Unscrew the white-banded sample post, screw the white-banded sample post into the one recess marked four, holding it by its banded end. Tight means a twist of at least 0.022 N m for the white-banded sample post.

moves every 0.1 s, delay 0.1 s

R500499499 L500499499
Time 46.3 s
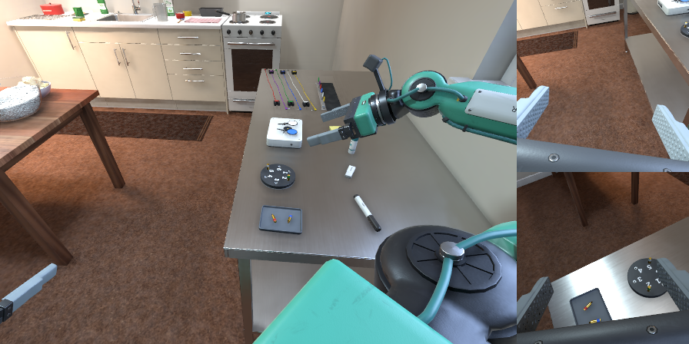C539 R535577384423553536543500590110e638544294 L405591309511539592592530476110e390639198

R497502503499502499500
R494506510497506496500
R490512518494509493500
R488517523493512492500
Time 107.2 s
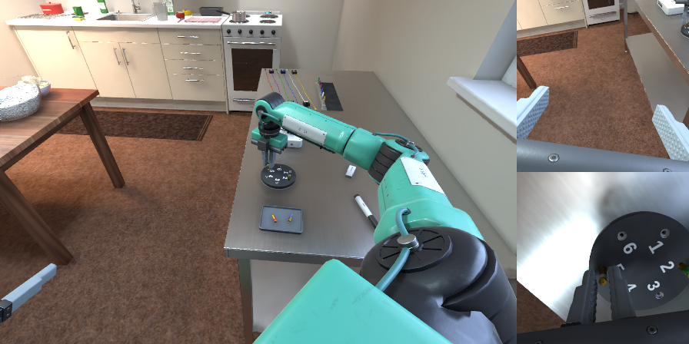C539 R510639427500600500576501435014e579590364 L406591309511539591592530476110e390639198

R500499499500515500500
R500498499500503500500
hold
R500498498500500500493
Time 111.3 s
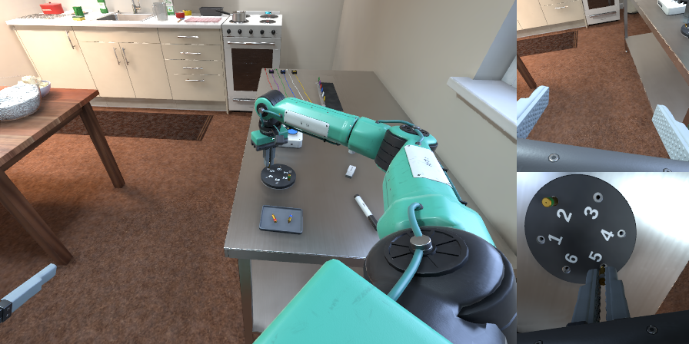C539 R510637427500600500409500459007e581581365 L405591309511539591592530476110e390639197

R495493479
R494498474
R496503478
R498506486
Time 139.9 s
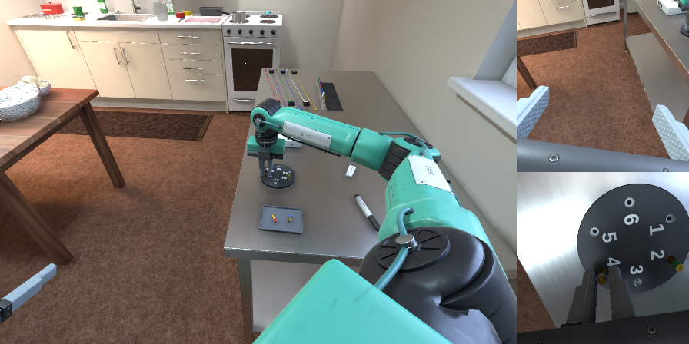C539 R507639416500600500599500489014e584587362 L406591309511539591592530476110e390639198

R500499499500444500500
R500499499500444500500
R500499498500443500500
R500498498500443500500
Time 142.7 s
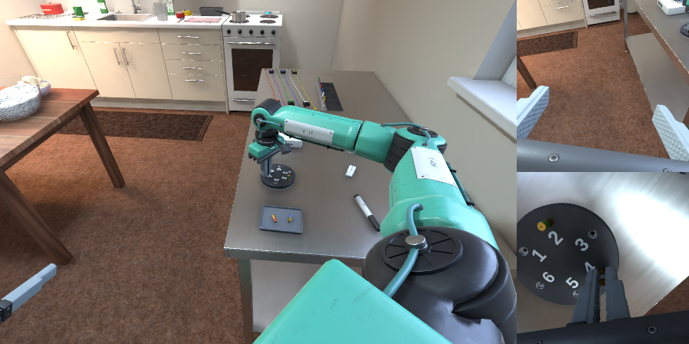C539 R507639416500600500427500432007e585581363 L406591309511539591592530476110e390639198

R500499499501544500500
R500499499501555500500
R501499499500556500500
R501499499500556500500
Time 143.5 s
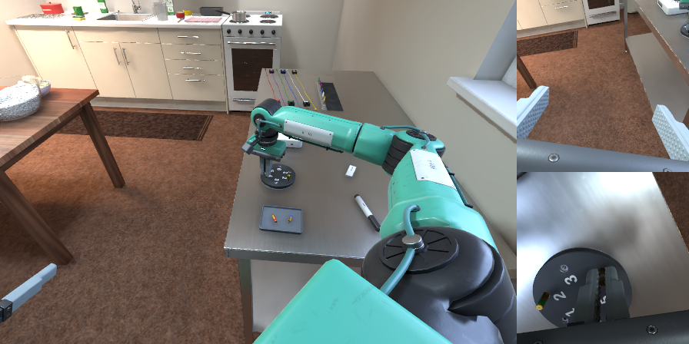C539 R507639416500600500417500556007e584583363 L406591309511539591592530476110e390638198

R501498499501556500500e498500501
R501498499501557500500
R501498499501557500500
R500498498501556500500
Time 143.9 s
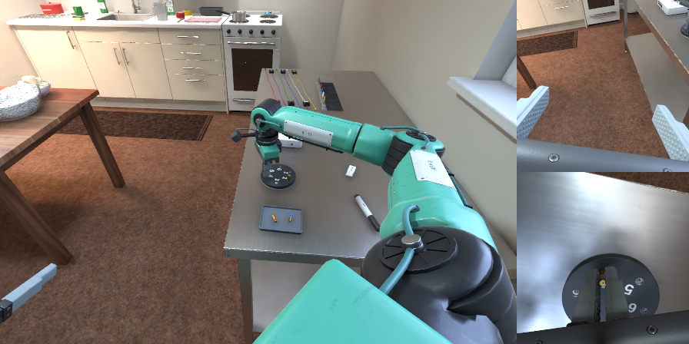C539 R507639416500600500484500599007e584584363 L406591309511539591592530476110e390639198

R500498498500556500500
R500498498500557501500
R500498499501556500500
R500498498501557500500
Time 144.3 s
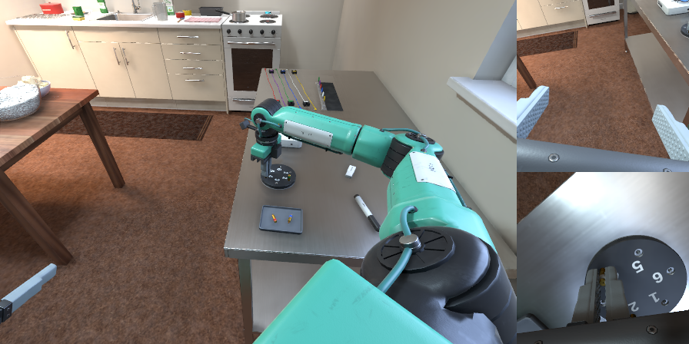C539 R508639416500600500562500579007e584585362 L406591309511539591592530476110e390638197

R500498498501557500500
R499498499501557501500
R499498499501556501500
R499498499500557500500
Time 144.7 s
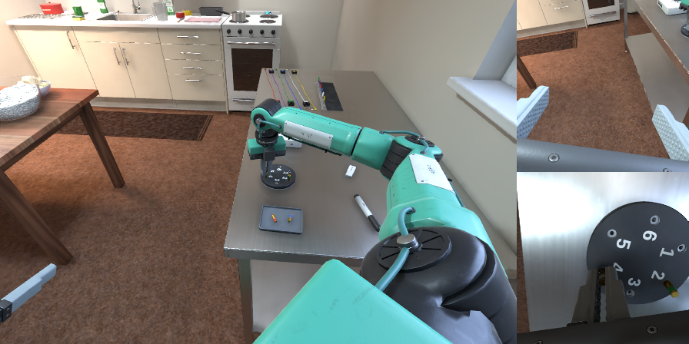C539 R508639416500600500600500508007e584587362 L405591309511539591592530476110e390639197

R499498499500557500500
R499498499501557501500
R500498498501556501500
R500498498500556500500
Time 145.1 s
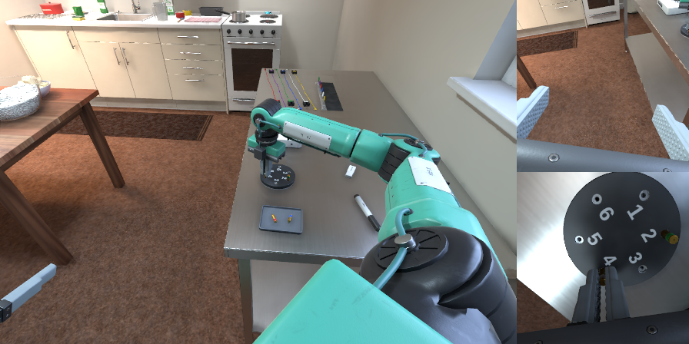C539 R508639416500600500574500432007e584588362 L405591309511539591592530476110e390639197

R499498498500557500500
R499498499501557500500
R500498499501553501500
R500498499500534501500
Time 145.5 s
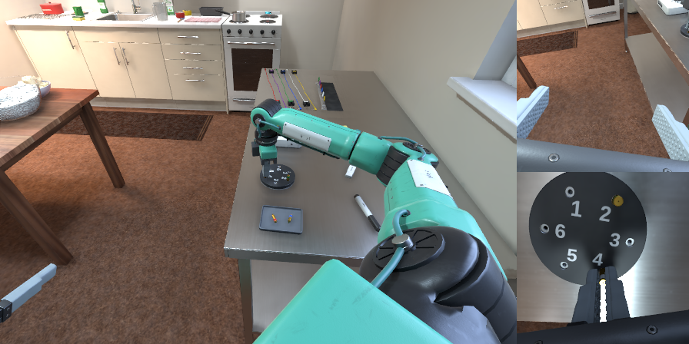C539 R507639416500600500501500400007e583590361 L405591309511539591592530476110e390639197

R500498499500513500500
hold
hold
R500498499501499500507
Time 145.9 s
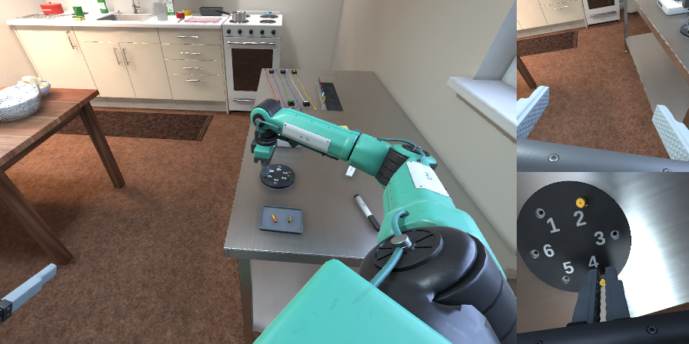C539 R507639416500600500471500404007e583591361 L405591309511539591592530476110e390639198

hold
R500498499500500500500
hold
R500499499500496500500
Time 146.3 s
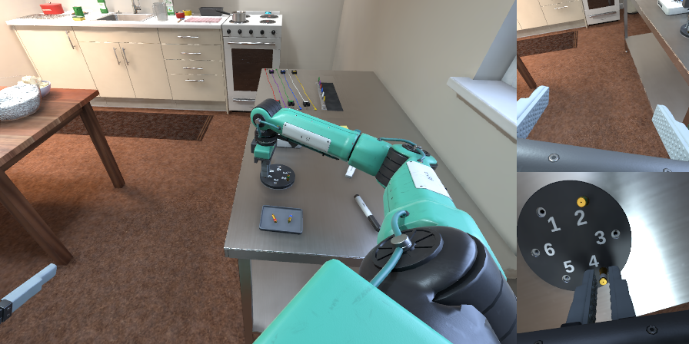C539 R507639416500600500471500404014e583591361 L406591309511539591592530476110e390639198

R500499499500477500500
R500499498500457500500
R500498498500446500500
R500498499500443500500
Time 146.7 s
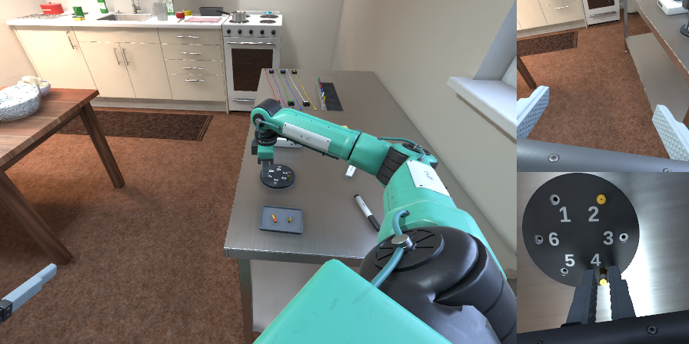C539 R507639416500600500502500400014e583590361 L406591309511539591592530476110e390639198

R500498499500443500500
R500499499500444500500
R500499499500443499500
R500499499500443499500
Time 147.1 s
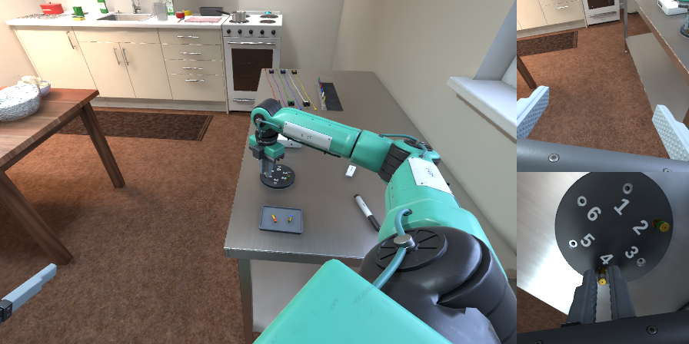C539 R507639416500600500575500433014e584588362 L406591309511539591592530476110e390639198

R500498498500443500500
R500498498500443500500
R500498499500443500500
R500499499500444500500
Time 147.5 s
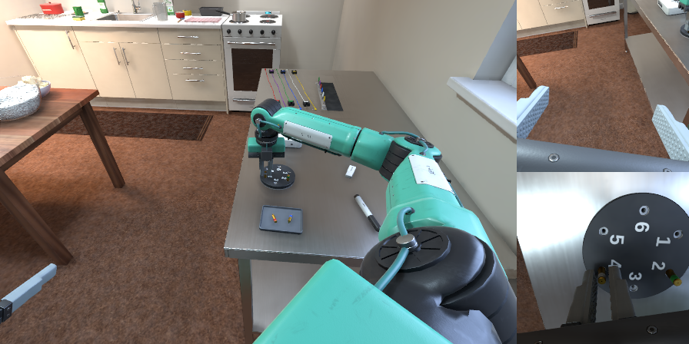C539 R507639416500600500600500510014e584587362 L406591309511539591592530476110e390639198

R500499499500444500500
R500499499500444500500
R500498499500443499500
R500498499500444499500
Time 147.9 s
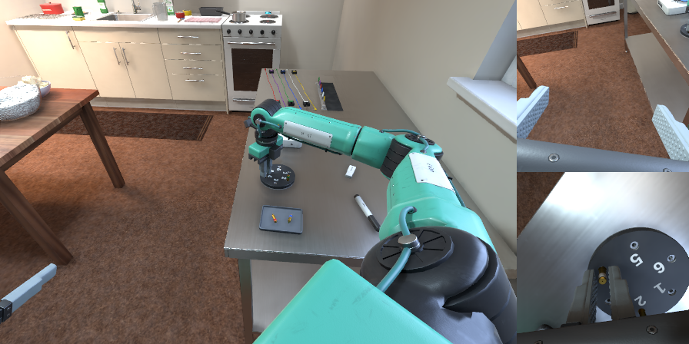C539 R507639416500600500561500579014e584585363 L406591309511539591592530476110e390639198

R500499498500444500500
R500499499500443500500
R500498499500444500500
R500498499499444500500
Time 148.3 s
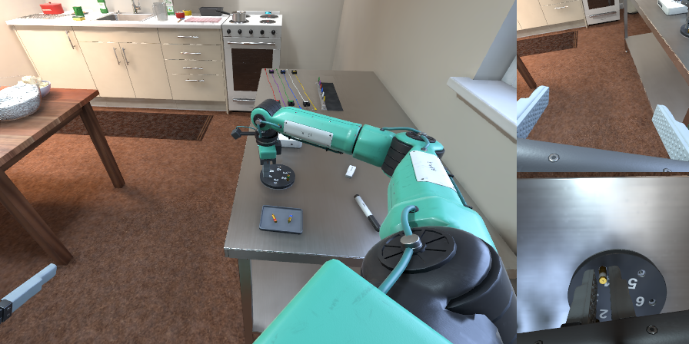C539 R507639416500600500483500599014e584584363 L406591309511539591592530476110e390639198

R500499498499444499500
R500499499500443499500
R500499499500443500500
R500498499500443500500
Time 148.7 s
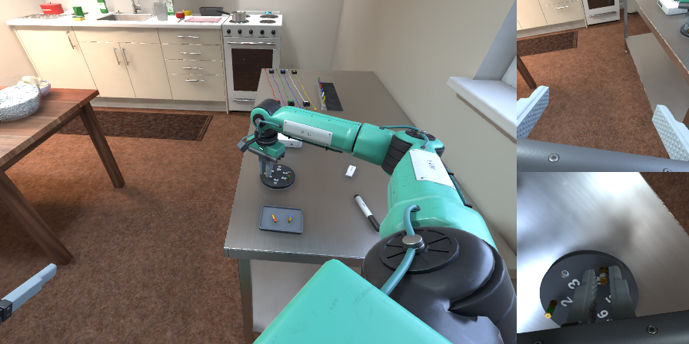C539 R507639416500600500417500555014e584583363 L406591309511539591592530476110e390639198

R500498499500443500500
R500498499500443500500
R500499499500443499500
R500499498500447499500
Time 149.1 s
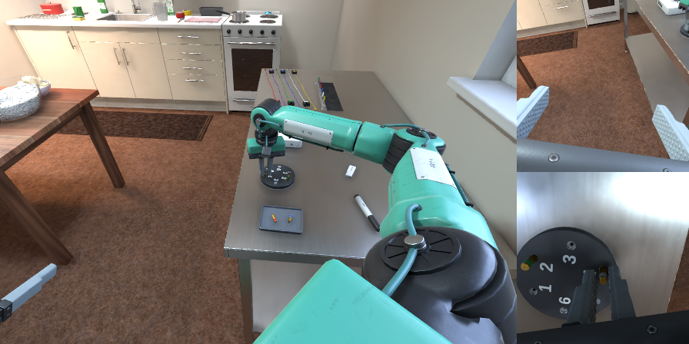C539 R507639416500600500403500476014e584582363 L406591309511539591592530476110e390639198

R500499498500466500500
R500498499
hold
hold
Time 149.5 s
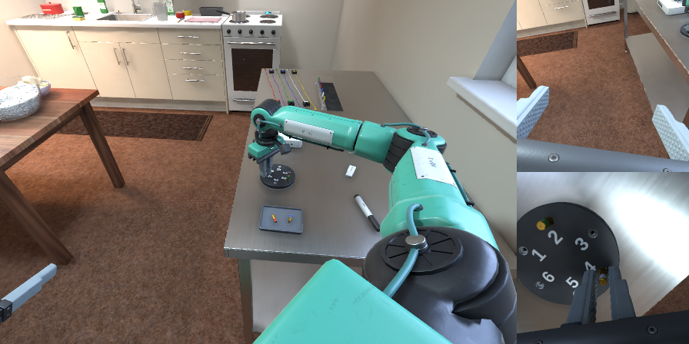C539 R507639416500600500427500432014e584582363 L406591309511539591592530476110e390639198

R500499499500500500493
hold
hold
hold
R500499499500513500497
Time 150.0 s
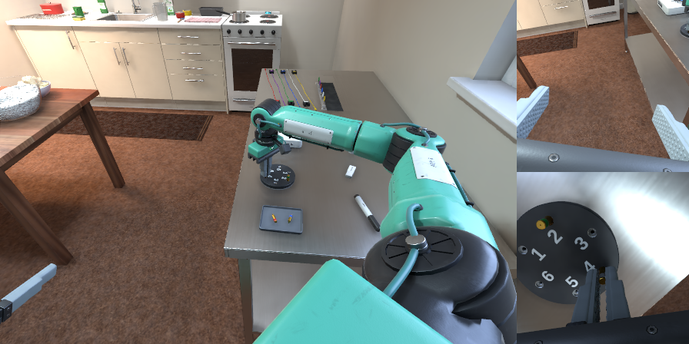C539 R507639416500600500427500432007e584582363 L406591309511539591592530476110e390639198

R500499499500534500500
R500499499500550500500
R500499499501555500500
R500499499501557500500
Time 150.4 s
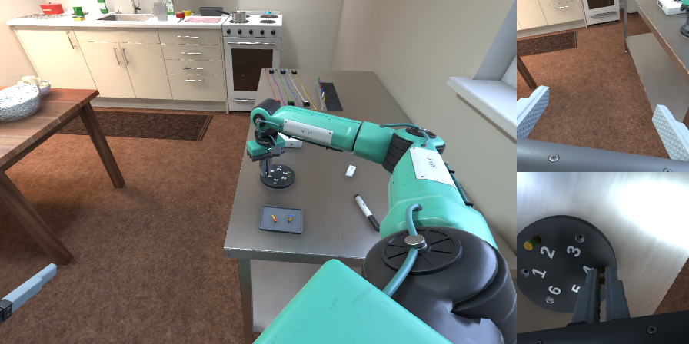C539 R507639416500600500405500467007e584582363 L406591309511539591592530476110e390639198

R500499499500557500500
R500498499500556501500
R500498499501556501500
R500498499501557500500
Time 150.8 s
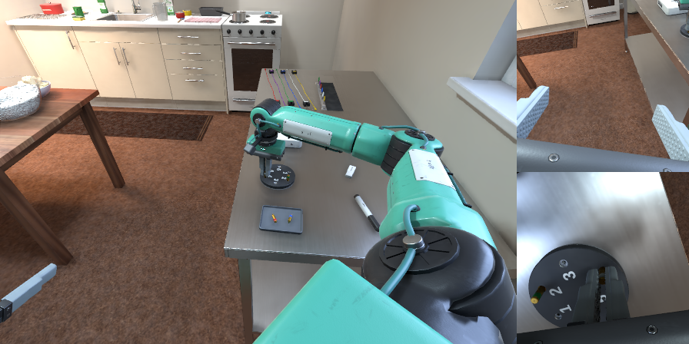C539 R507639416500600499412500547007e584583363 L406591309511539591592530476110e390639198

R500498499501557500500e498500501
R500498499501556500500
R500498499501556500500
R500498499501556501500
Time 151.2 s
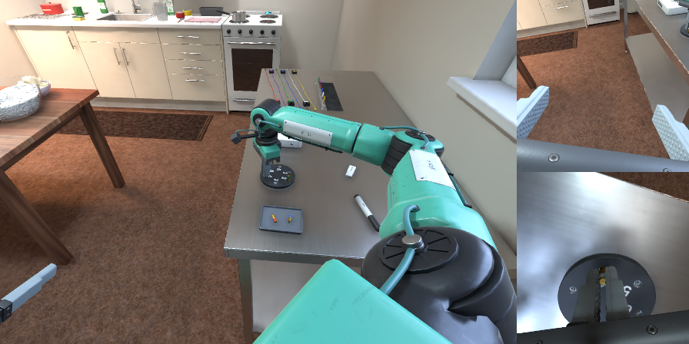C539 R507639416500600500475500597007e584584363 L406591309511539591592530476110e390639198

R500498499501557501500
R500498499501557500500
R500498499500556500500
R500498499501556500500
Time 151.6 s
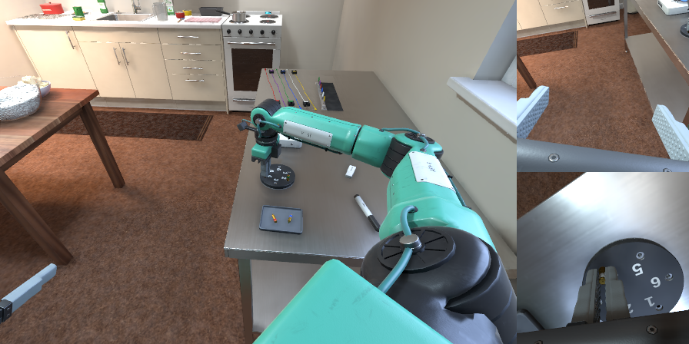C539 R507639416500600500553500585007e584585363 L406591309511539591592530476110e390639198

R500498499501557500500
R500498499501556501500
R500498499501556501500
R500498499501556500500
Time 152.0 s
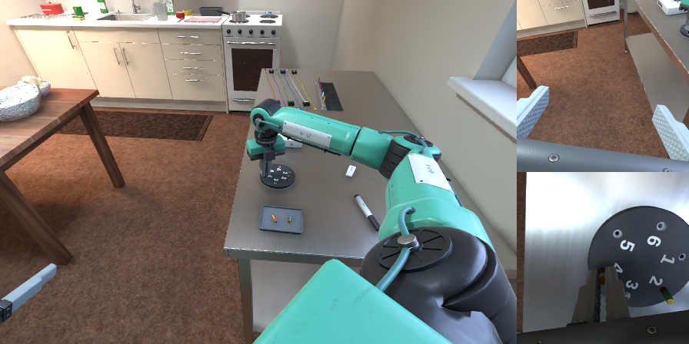C539 R507639416500600500598500519007e584587362 L406591309511539591592530476110e390639197

R500498499501556500500
R500498499501557500500
R500498499500557500500
R500498498500557500500
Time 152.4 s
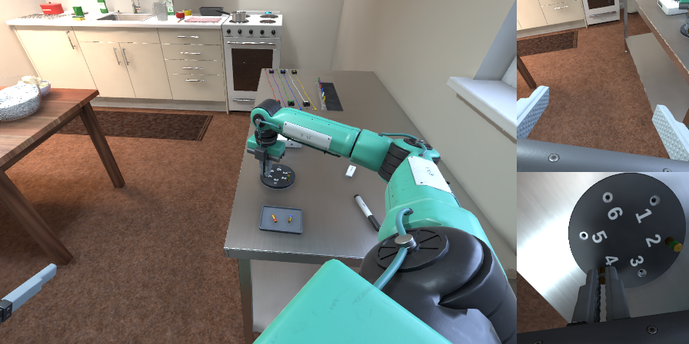C539 R507639416500600500581500441007e583588362 L406591309511539591592530476110e390639197

R500498498501556500500
R500498498501556500500
R500498498500557501500
R500498499500544501500
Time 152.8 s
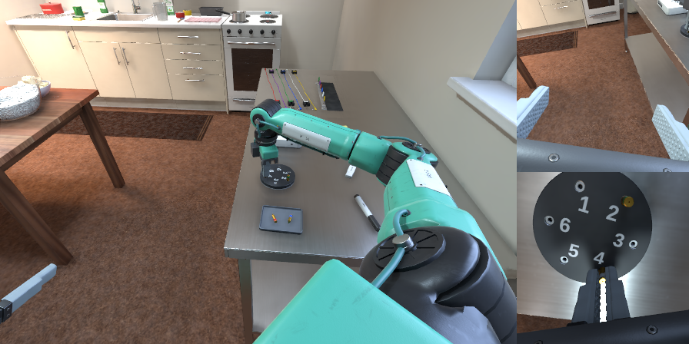C539 R507639416500600500512500401007e583590362 L406591309511539591592530476110e390639197

R500498499500522500500
hold
hold
R500498499501500500507
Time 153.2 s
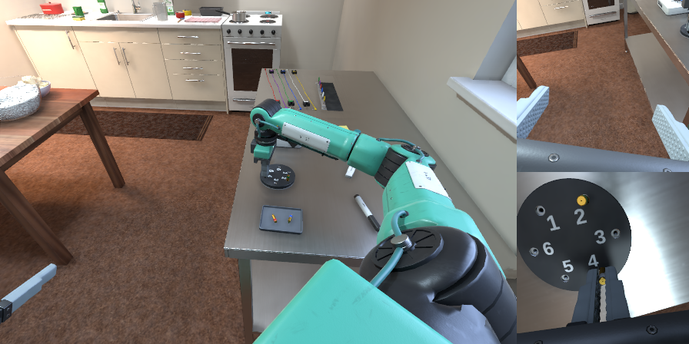C539 R507639416500600500472500404007e582592361 L406591309511539591592530476110e390639197

hold
hold
hold
R500499498500496500500
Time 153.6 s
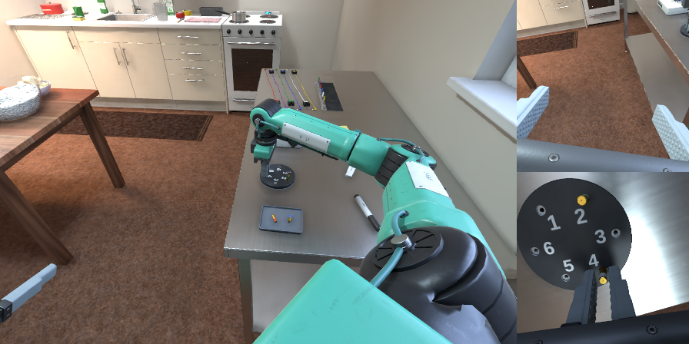C539 R507639416500600500472500404014e582591361 L405591309511539591592530476110e390639198

R500499498500477500500
R500499499500456500500
R500498499500446500500
R500498499500444499500
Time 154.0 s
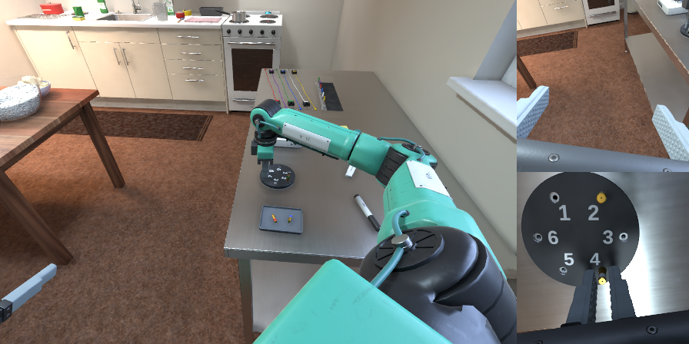C539 R507639416500600500503500400014e583591362 L406591309511539591592530476110e390639198

R500498498500444499500
R500499499500444500500
R500499499500444500500
R500498499500444500500
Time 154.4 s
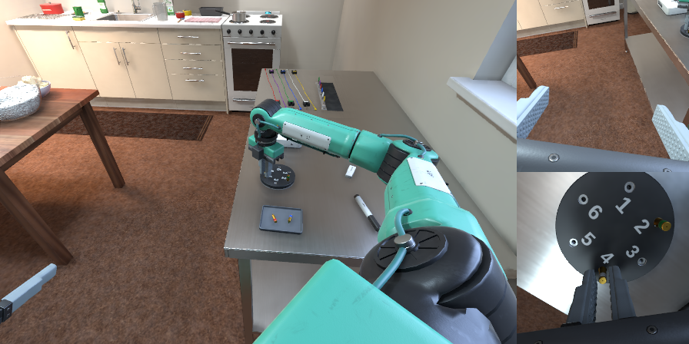C539 R507639416500600500575500434014e583589362 L406591309511539591592530476110e390639198

R500498498500443499500
R500499499500443499500
R500499499500443500500
R500499499500444500500
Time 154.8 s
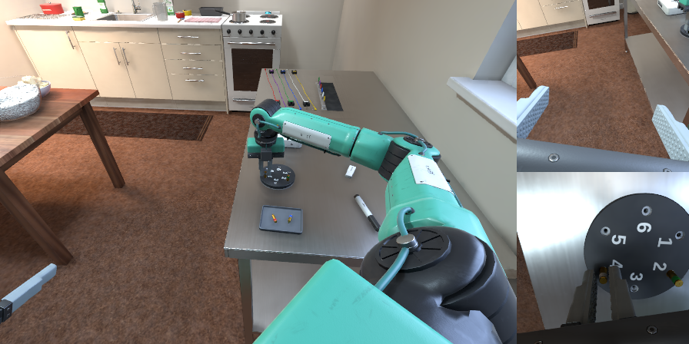C539 R507639416500600500599500510014e583587363 L406591309511539591592530476110e390639198

R501498498500445500500
R501498498500444499500
R500498499500443499500
R499499499500443500500
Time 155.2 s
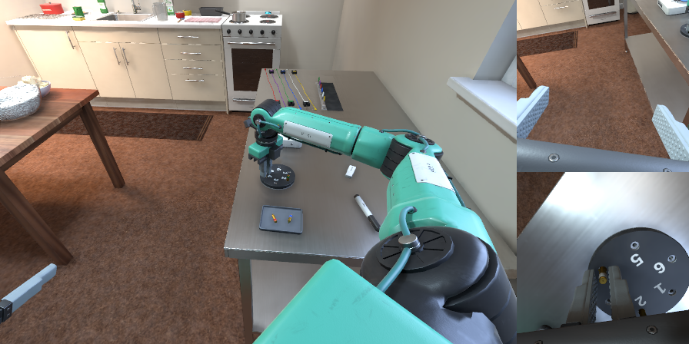C539 R507639416500600500561500579014e584585363 L406591309511539591592530476110e390639198

R500499499499443500500
R500498499499443500500
R500498499500444500500
R500499498500444500500
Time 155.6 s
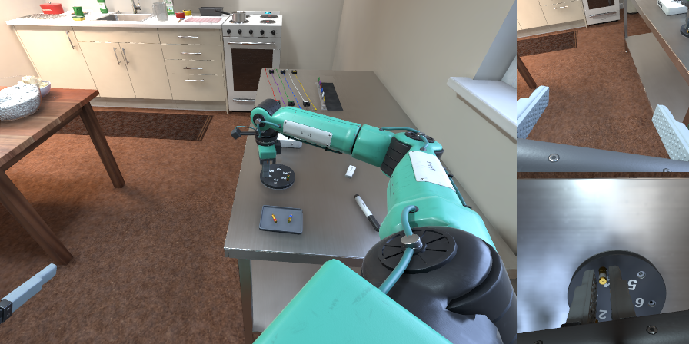C539 R507639416500600500483500598014e584584363 L405591309511539591592530476110e390639198

R500499498500443499500
R500499499500444499500
R500499499500444500500
R500498499500444500500
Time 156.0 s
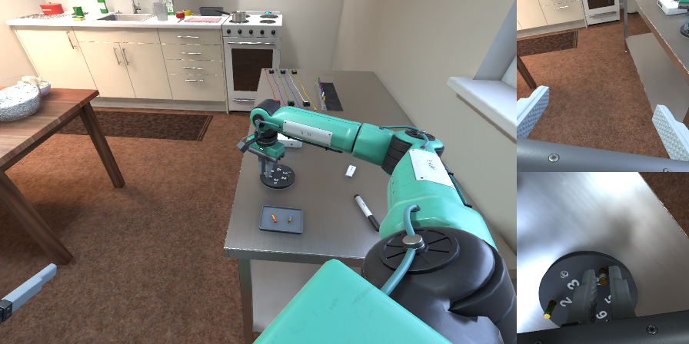C539 R507639416500600500416500555014e584583363 L406591309511539591592530476110e390639198

R500498499500443500500
R500498499500443499500
R501499499500444499500
R500499498500447500500
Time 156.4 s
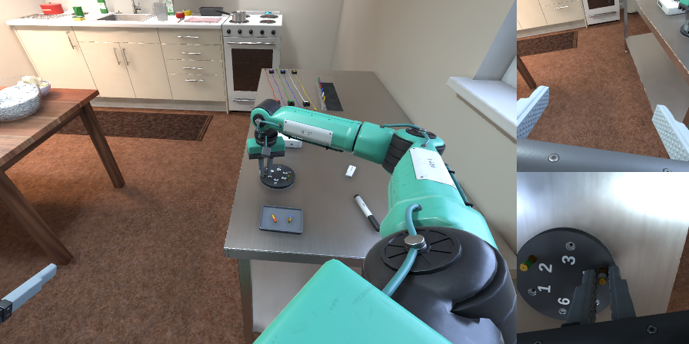C539 R507639416500600500403500477014e584582363 L405591309511539591592530476110e390639198

R500498499500466500500
R500498499500487500500
hold
hold
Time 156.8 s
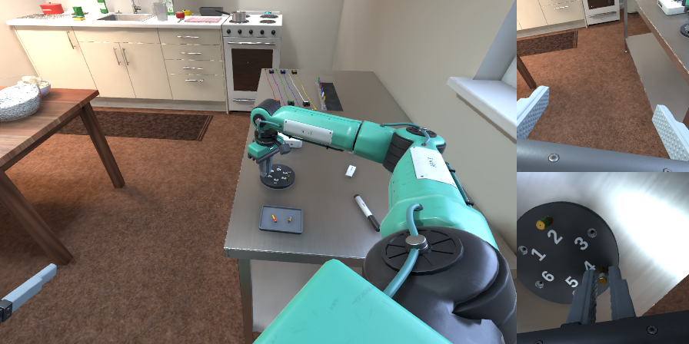C539 R507639416500600500426500432014e584582363 L405591309511539591592530476110e390639198

R500499498500500500493
hold
hold
hold
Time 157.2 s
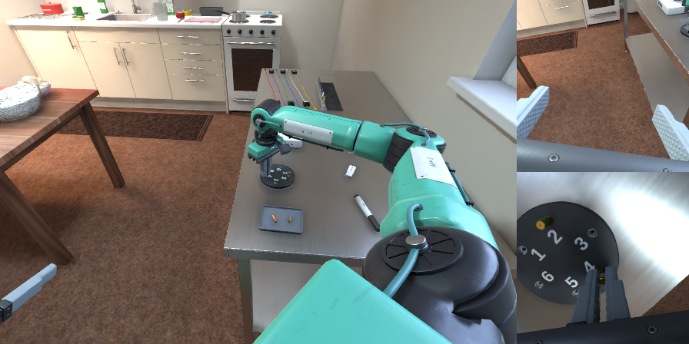C539 R507639416500600500427500432007e584582363 L405591309511539591592530476110e390639197

R500499498500504500497
R500499499500523500500
R500499499500544500500
R500499499500554500500
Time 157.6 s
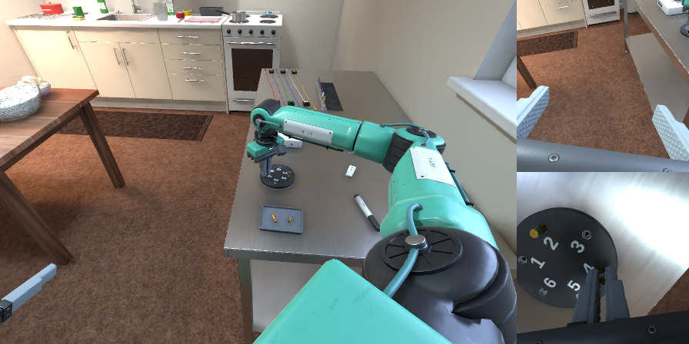C539 R507639416500600500414500450006e584582363 L405591309511539591592530476110e390639198

R500499498500556500500
R500499498501556500500
R500499498501557500500
R500499499500557501500
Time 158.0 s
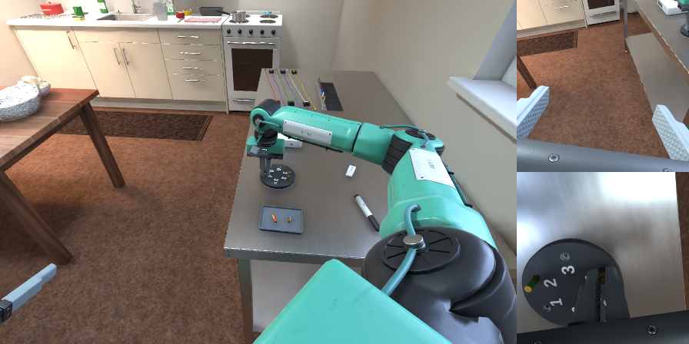C539 R507639416500600500404500528006e584583363 L405591309511539591592530476110e390639197

R500499499500557501500
R500499499501557500500
R500499499501557500500
R500499499500557501500e498500501
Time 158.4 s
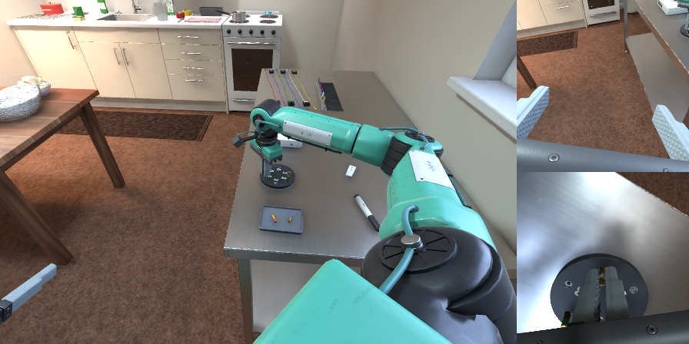C539 R507639416500600500456500590006e584584363 L406591309511539591592530476110e390639198

R500499499500556501500
R500498499501556500500
R500498499501556500500
R500498499501557500500
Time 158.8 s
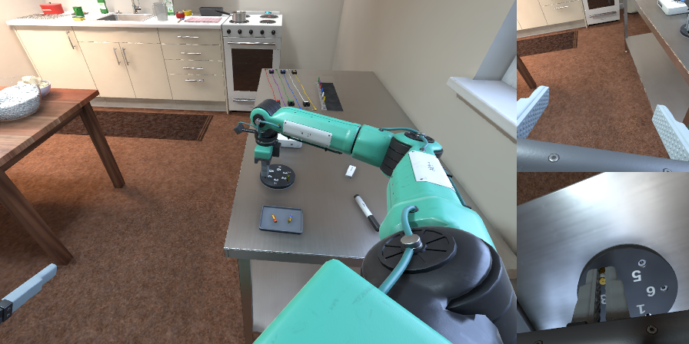C539 R507639416500600500536500593006e584584363 L406591309511539591592530476110e390639198

R500498499501556501500
R500498499501556501500
R500498499501556500500
R500498499500557500500
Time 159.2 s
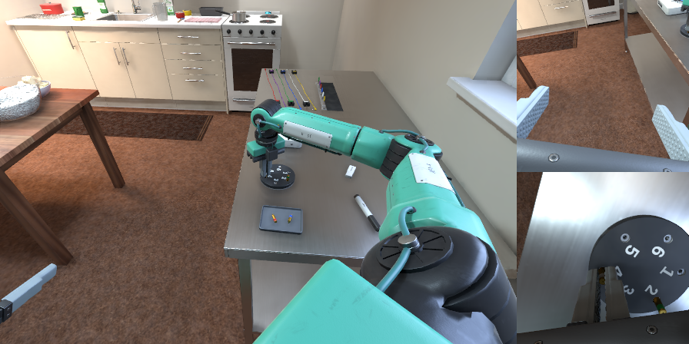C539 R507639416500600500592500538006e584586363 L406591309511539591592530476110e390639198

R500498499501557500500
R500498499501557500500
R500498499501557500500
R500498499501556501500
